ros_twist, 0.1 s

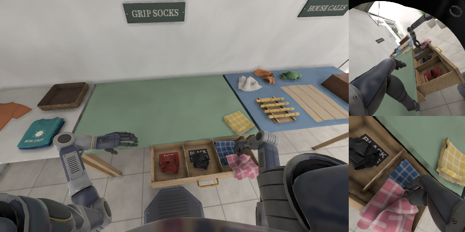R 306 -438 775, -44 -4 -90, 89 8 -44, 0, tips 17 57 118, 23 71 129, 4 66 126, -13 64 122, -27 66 110. L 370 209 918, 6 -42 -91, -11 90 -42, 96, tips 15 18 120, 21 -108 123, 4 -112 122, -12 -113 118, -28 -110 98. Base. Camera 107 -9 1491, 61 -7 -79, -12 -99 0

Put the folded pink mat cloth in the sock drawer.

right_twist: {linear: {x: 0.010, y: -0.001, z: -0.006}, angular: {x: -0.01, y: -0.05, z: -0.05}}
right_gripper: {position: 0.000}
right_thumb: {thumb_x: 0.000, thumb_y: 0.000, thumb_z: 0.000}
right_index: {index_x: 0.000, index_y: 0.000, index_z: 0.000}
right_middle: {middle_x: 0.000, middle_y: 0.000, middle_z: 0.000}
right_ring: {ring_x: 0.000, ring_y: 0.000, ring_z: 0.000}
right_little: {little_x: 0.000, little_y: 0.000, little_z: 0.000}
left_twist: {linear: {x: 0.000, y: 0.000, z: 0.000}, angular: {x: 0.00, y: 0.00, z: 0.00}}
left_gripper: {position: 0.096}
left_thumb: {thumb_x: 0.000, thumb_y: 0.000, thumb_z: 0.000}
left_index: {index_x: 0.000, index_y: 0.000, index_z: 0.000}
left_middle: {middle_x: 0.000, middle_y: 0.000, middle_z: 0.000}
left_ring: {ring_x: 0.000, ring_y: 0.000, ring_z: 0.000}
left_little: {little_x: 0.000, little_y: 0.000, little_z: 0.000}
cmd_vel: {linear: {x: 0.000, y: 0.000}, angular: {z: 0.00}}
